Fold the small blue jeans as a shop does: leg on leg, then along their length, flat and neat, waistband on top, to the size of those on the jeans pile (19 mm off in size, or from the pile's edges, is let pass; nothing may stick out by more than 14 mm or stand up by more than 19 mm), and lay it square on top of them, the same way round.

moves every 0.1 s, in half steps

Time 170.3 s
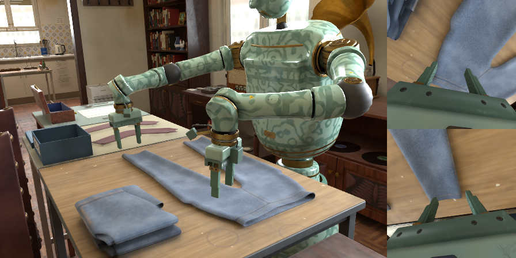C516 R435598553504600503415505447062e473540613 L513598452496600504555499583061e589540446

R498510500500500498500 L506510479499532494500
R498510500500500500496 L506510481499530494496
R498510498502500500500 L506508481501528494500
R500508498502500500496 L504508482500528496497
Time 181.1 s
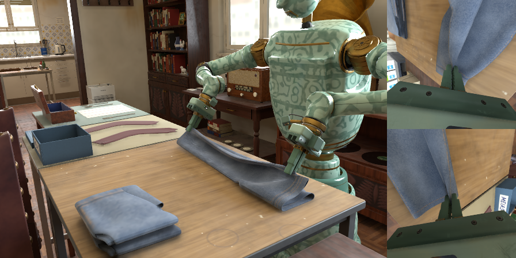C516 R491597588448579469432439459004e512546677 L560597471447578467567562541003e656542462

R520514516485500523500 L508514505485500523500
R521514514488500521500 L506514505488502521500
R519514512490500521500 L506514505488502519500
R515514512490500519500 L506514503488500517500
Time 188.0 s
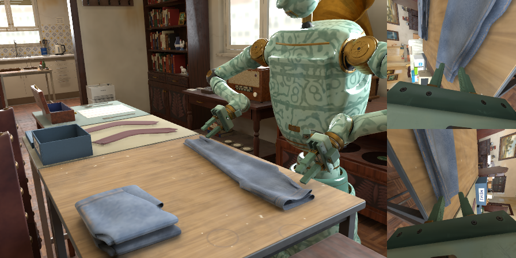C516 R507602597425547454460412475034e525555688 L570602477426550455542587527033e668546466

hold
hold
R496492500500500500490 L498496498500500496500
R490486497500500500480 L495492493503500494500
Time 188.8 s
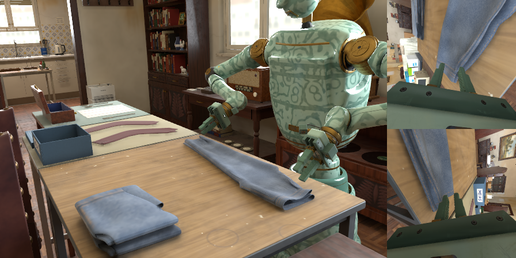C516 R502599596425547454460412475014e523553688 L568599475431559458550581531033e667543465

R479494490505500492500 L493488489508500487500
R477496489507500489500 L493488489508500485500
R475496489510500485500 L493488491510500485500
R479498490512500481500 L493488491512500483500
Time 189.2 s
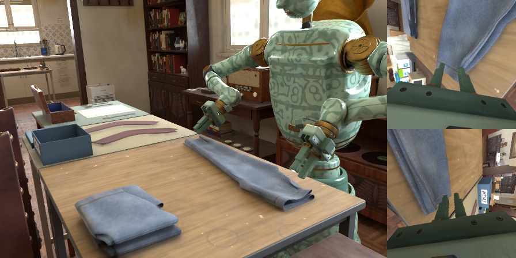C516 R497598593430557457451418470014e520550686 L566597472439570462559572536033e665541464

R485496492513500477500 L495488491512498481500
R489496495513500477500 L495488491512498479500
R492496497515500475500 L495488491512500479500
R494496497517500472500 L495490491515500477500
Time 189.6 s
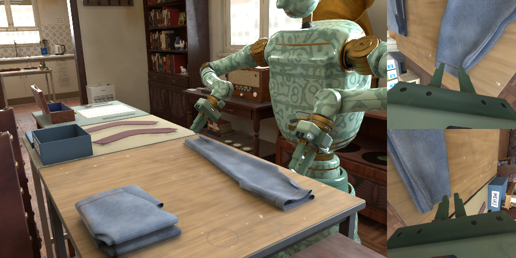C516 R495598592442573464438432461014e517547683 L565594470451582469569558543033e661540462

R496498498517502470500 L495490489515500477500
R498498498517502470500 L497492492515500477500e467492492
R500498498517500470500 L499492494515500477500
R500496500517500470500 L499492494515500477500
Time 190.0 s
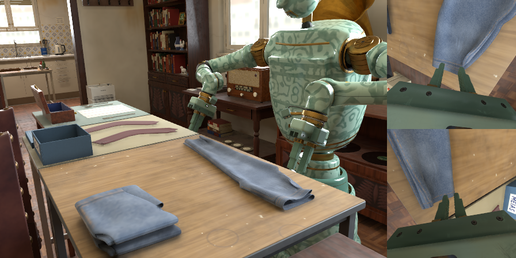C516 R494597592460588476424453454014e512544678 L564593468466592479578540548033e654538461

R502498500517500470500 L499494494515500477500
R504498500517500472500 L498494496515498477500
R506498503515500474500 L498494496512500479500
R506498505513500475500 L498494496512500481500
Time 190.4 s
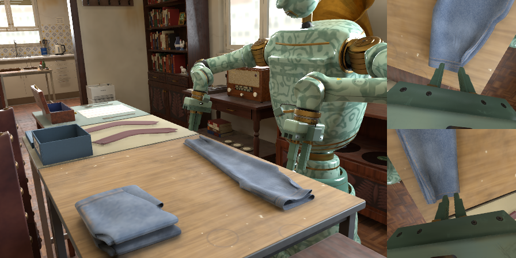C516 R494597592480597487417476449014e508542672 L564592467482598489583521551033e647538460

R508496503513500477500 L500494498512500481500
R508496503512500479500 L500494498512500481500
R509498505512500479500 L500496496510500481500
R508498505512500481500 L500496498510500483500
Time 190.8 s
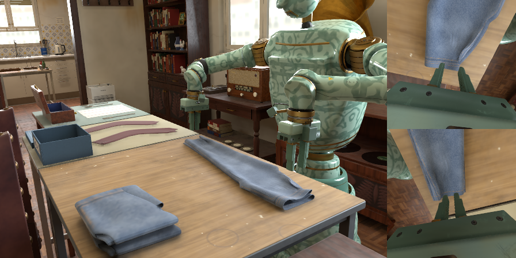C516 R496596593495600497415495448014e506540668 L564591467496600498585504552033e639538459

R508500505510500485500 L500498500508498487500
R508498505508500487500 L502498498505498489500
R506498503505500492500 L502498498505500492500
hold
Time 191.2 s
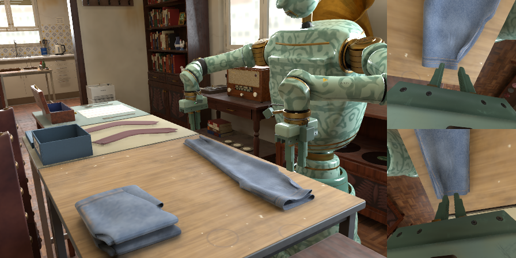C516 R497596594503600502415504448014e505539665 L564590466503600502585496552033e635537459

hold
hold
R500506500 L497512506500500500496
R502512498 L495524511500500500490
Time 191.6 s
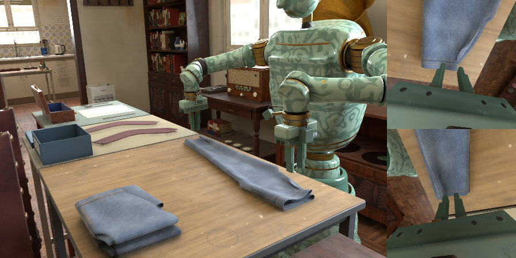C516 R497597593503600502415504448014e505540665 L563592467503600502585496552023e635538460

R502514496500500498500 L492526513
R502514496 L493526511500500500496
R502514496 L493528511500500498500
R502514496 L493528511500500498494
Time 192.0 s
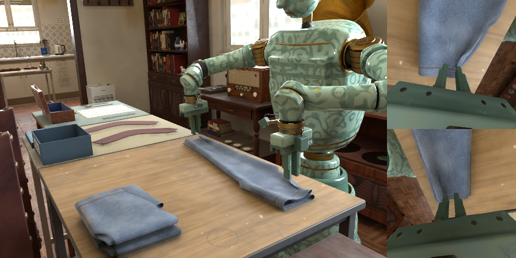C516 R497600592504600502415505448014e505541664 L561599470504600503585495552013e632541460

R502514496502500498500 L492528513
R502514496 L495524511
R502514498 L497520506
R502514500 L500516502
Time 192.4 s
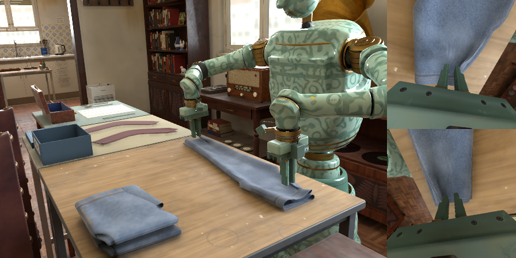C516 R498604592505600503415506448014e505543662 L560604471505600503585495552013e630544461

R502512500 L500512500
R500512500 L500512500
R500514500 L502512500
R500514500 L502512502
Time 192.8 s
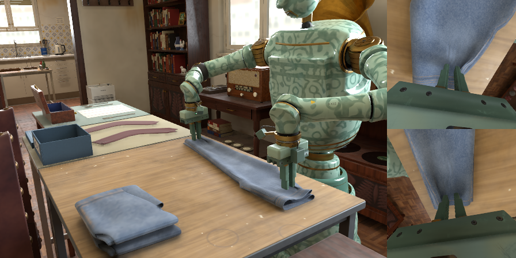C516 R498607592505600503415506448014e505545662 L560607471504600503585495552013e630545462

R502512500 L500512500
R502510500 L500512500
R500506502
hold
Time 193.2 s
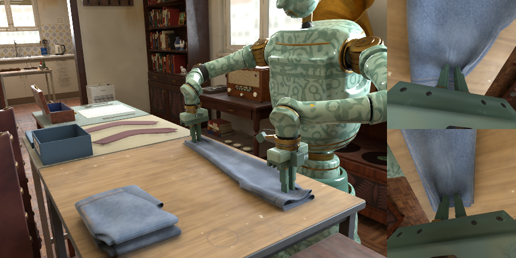C516 R498609592505600503415506448014e505546662 L560609471504600503585495552013e630546462

hold
R502500500
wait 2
R500502500 L502502500
R502504500500500500507 L502504500500500500507
R504504502 L504502502
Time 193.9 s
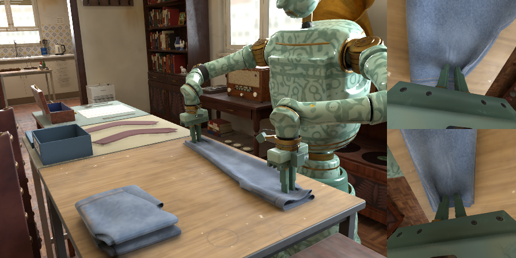C516 R498610592505600503415506448021e505546662 L560609471504600503585495552020e630547462

R506502505500500500507 L506498505500500500508
R508500505 L508498505
R508500505500500500507 L508500505500500500507
R508500505 L508500505
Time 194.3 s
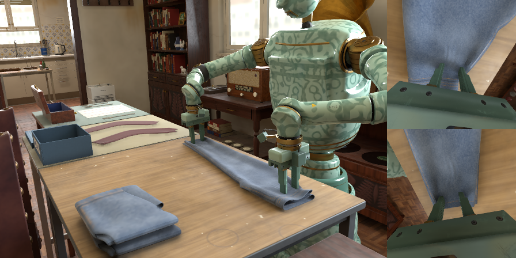C516 R499610592505600503415506448035e506546663 L561609472504600503585495552035e631546462

R508500505500500500507 L508500505500500500507
R508500505 L508500505
R508500505500500500507 L508498505500500500507
R508500505 L508498505
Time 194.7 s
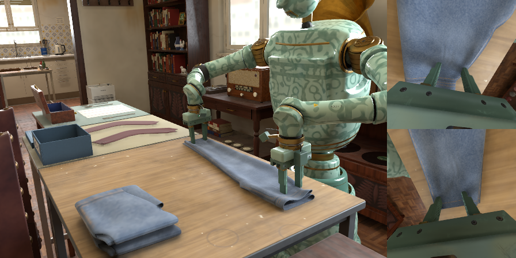C516 R501609593504600503415505448049e506546664 L563609473504600503585495552049e633546462

R508500505500500500508 L508498505500500500507
R509500505 L508500505
R508500505500500500507 L508500505500500500507
R508500505 L508498505
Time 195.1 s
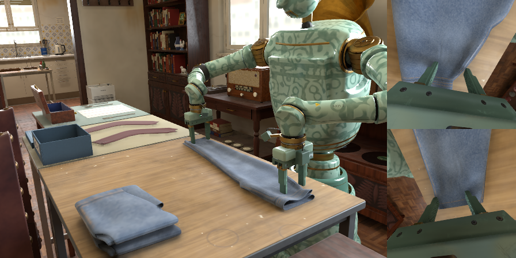C516 R502609594504600503415505448064e506546665 L564609474504600503585495552063e634546462

R508500505500500498507 L508498505500500498507
R508500505 L508500505
R508500505 L506500505
hold
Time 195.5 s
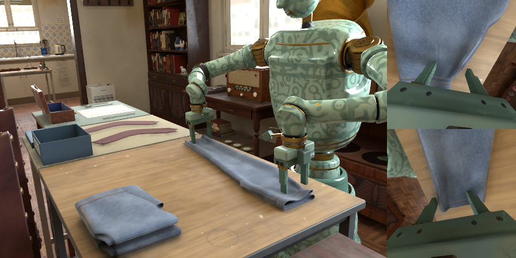C516 R504609595505600503415505448071e507546666 L566609475505600502585495552070e635546461

hold
L502498500
hold
hold
R502492500 L500492502
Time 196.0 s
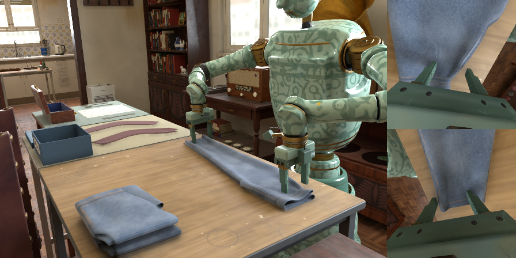C516 R504609595505600503415505448071e507546666 L566609475505600503585495552070e635546461

R502482500 L500482502
R500474502 L502474500
R500470500 L502470500
R500470500 L500470500
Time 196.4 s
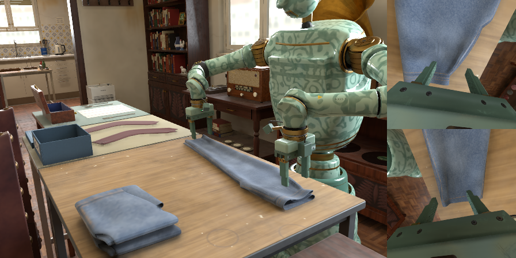C516 R504604595505600503415506448071e506543666 L566603475505600502585495552070e635543461

R500470500 L500470500
R500474500 L502474500
R502478500 L500478500
R502488500 L500488500
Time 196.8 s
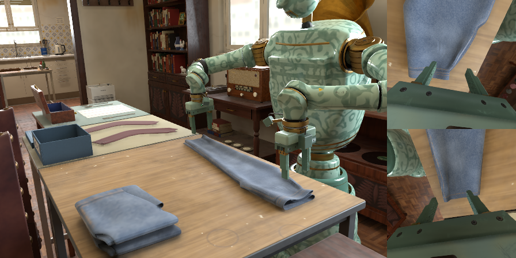C516 R504598595505600503415506448071e505540667 L566598475505600502585495552070e636541460

hold
hold
hold
R500498502500508502497 L498496500500492502497
R498498502500516502493 L496494498500486502493
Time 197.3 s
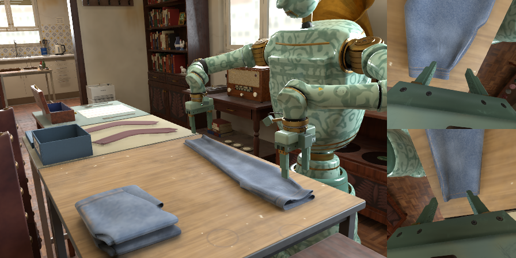C516 R504598595505600503414505450068e505540667 L566598475504600503584495554067e636540460

R496498502500520500500 L496492496500482500500
R494498499500522500497 L494492495500478500497
R496498500500526502500 L494490495500476502500
R496498502500528502497 L494490495500474502497
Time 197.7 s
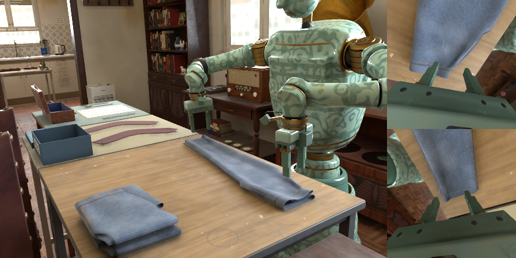C516 R503598595504600502406505465061e505539667 L565596474503600503574496567060e635539460

R496498502500528502500 L494490495498472500500
R496498500498530500497 L492490495498470500497
R494498499498532500500 L493492493500470502500
R494498499500532500496 L495490493500468502496
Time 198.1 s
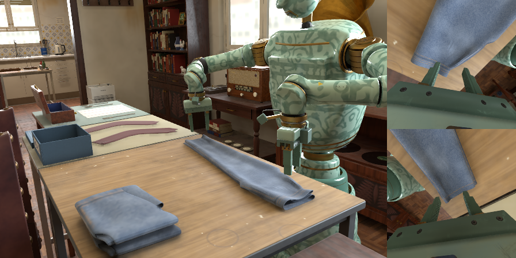C516 R501598595504600500401504488055e506539668 L563594473502600503557496582054e635538460

R496500502500534500500 L495490493500466500500
R496500502500536500497 L493492493500466500497
R494500501500536500500 L492492495500466500500
R494498499500536500497 L493492493500464502497
